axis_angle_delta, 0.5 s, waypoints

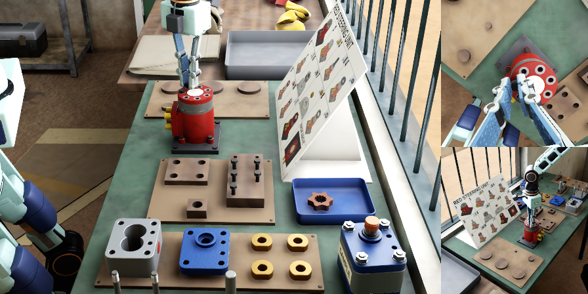R 477 83 969, -1 1 -100, 70 -71 -1, 12. Base. Camera 314 -1095 1527, 16 83 -53, 98 -21 -2

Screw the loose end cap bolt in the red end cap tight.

position: 0.3 -0.5 0.0; rotation: -0.01 0.00 -1.00 56.1; gripper: 0.7
base: 0.0 0.0 0.0
